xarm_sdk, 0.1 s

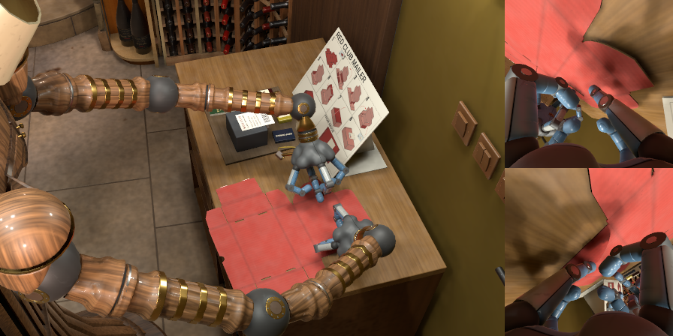R 833 -77 817, 2 60 -80, 2 80 60, 9, tips 0 6 174, 34 0 132, 0 35 132, -34 0 132. L 835 58 854, -1 -62 -79, 2 79 -62, 27, tips 0 13 185, 34 0 132, 0 -34 132, -34 0 132. Base. Camera 224 -901 2329, 24 59 -77, 93 -38 0
right.set_servo_cartesian([833.1, -77.0, 816.6, 143.4, 0.1, 178.4])
right.set_gripper_position(37)
right.move_thumb(0.0, 6.4, 174.5)
right.move_index(34.2, 0.2, 132.1)
right.move_middle(0.2, 34.6, 132.2)
right.move_ring(-33.9, -0.2, 132.0)
left.set_servo_cartesian([834.9, 57.6, 853.6, -141.8, 0.3, 178.9])
left.set_gripper_position(119)
left.move_thumb(0.0, 12.8, 184.8)
left.move_index(34.1, 0.2, 132.2)
left.move_middle(0.1, -34.2, 131.8)
left.move_ring(-34.3, -0.1, 132.2)
base.move(0.0, 0.0, 0.0)

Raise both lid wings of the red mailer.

right.set_servo_cartesian([832.2, -76.8, 814.7, 143.7, 0.0, 178.4])
right.set_gripper_position(70)
right.move_thumb(0.0, -1.6, 179.5)
right.move_index(34.3, 0.2, 132.0)
right.move_middle(0.2, 34.7, 132.1)
right.move_ring(-34.0, -0.2, 132.0)
left.set_servo_cartesian([836.0, 90.9, 864.4, -148.9, 0.1, 178.9])
left.set_gripper_position(73)
left.move_thumb(0.0, 0.9, 178.8)
left.move_index(34.1, -0.2, 132.4)
left.move_middle(0.1, -34.3, 131.7)
left.move_ring(-34.4, -0.1, 132.1)
base.move(-0.1, 0.0, 0.0)
